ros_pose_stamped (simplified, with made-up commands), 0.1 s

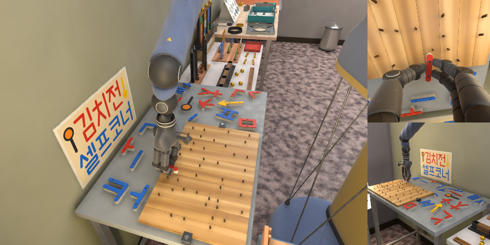R 773 72 70, 3 5 -100, 47 88 6, 10, tips 0 -16 176, 15 16 178, -15 16 178. Base. Camera 685 655 724, 4 -78 -62, -100 0 -5
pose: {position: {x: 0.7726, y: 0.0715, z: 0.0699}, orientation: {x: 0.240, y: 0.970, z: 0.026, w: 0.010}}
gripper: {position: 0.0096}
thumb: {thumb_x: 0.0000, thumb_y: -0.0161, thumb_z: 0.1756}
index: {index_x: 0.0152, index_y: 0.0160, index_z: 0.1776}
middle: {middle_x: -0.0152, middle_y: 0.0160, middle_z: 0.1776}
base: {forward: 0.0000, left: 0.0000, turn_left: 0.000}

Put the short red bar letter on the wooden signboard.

pose: {position: {x: 0.7634, y: 0.0891, z: 0.0618}, orientation: {x: 0.165, y: 0.986, z: 0.028, w: 0.008}}
gripper: {position: 0.0000}
thumb: {thumb_x: 0.0000, thumb_y: -0.0045, thumb_z: 0.1707}
index: {index_x: 0.0152, index_y: 0.0066, index_z: 0.1742}
middle: {middle_x: -0.0152, middle_y: 0.0067, middle_z: 0.1742}
